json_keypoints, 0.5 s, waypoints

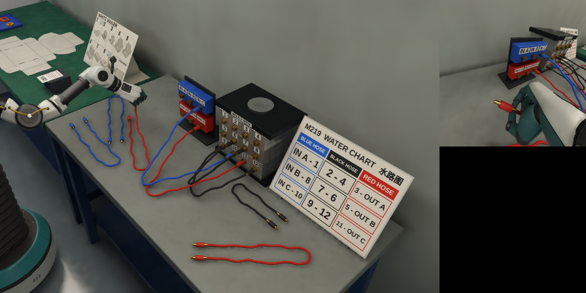R 554 -630 984, 42 13 -90, 29 -96 0, 0, tips 17 36 106, 19 55 107, 7 45 62, -10 43 56, -22 42 51. Base. Camera -648 -1686 2010, 68 37 -64, 48 -88 1
{"arm": {"points": [503.0, -644.7, 1092.1, 550.6, -620.1, 984.3, 556.4, -639.2, 984.3], "thumb": [17.2, 35.6, 105.7], "index": [18.9, 55.2, 107.4], "middle": [6.6, 45.2, 62.4], "ring": [-10.5, 43.2, 55.7], "little": [-21.8, 41.6, 50.8]}, "base": [0.0, 0.0, 0.000]}

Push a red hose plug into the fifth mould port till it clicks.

{"arm": {"points": [454.7, -637.6, 1134.5, 505.4, -617.4, 1027.2, 509.3, -637.0, 1027.2], "thumb": [20.2, 53.3, 94.7], "index": [22.8, 38.2, 96.3], "middle": [6.6, 44.4, 62.9], "ring": [-10.7, 43.5, 55.5], "little": [-21.4, 41.5, 50.8]}, "base": [0.0, -0.2, 0.000]}
